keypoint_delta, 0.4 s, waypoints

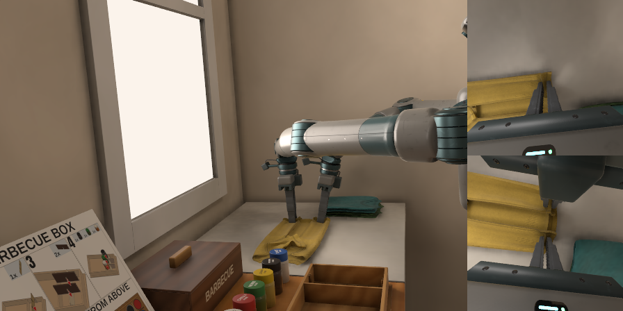R 272 460 1616, -20 98 8, 34 0 94, 7. L 176 462 1649, 3 100 0, 34 -1 94, 10. Base. Camera 1258, -1 13 99, 100 8 0

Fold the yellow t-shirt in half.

R500502501503500504499500495 L501502501498501494501500502 B500500500
